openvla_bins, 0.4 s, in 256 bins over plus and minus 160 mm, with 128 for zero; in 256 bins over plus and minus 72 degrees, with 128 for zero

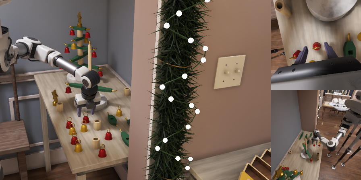R -239 111 1561, -20 71 68, 89 -15 43, 56. Base. Camera 800, 4 -91 -41

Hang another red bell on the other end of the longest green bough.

127 146 136 128 128 128 130 128 128 128
